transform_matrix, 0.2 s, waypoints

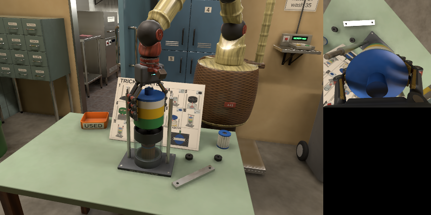R 592 -404 226, 0 0 -100, 60 -80 0, 110. Camera 1337 -331 572, -92 -3 -40, -5 100 4
matrix: 0.799 0.602 -0.004 0.592 0.602 -0.799 -0.003 -0.404 -0.005 0.000 -1.000 0.226; gripper: 0.110

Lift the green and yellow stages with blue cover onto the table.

matrix: 0.798 0.602 -0.004 0.622 0.602 -0.798 -0.004 -0.408 -0.006 0.001 -1.000 0.238; gripper: 0.099
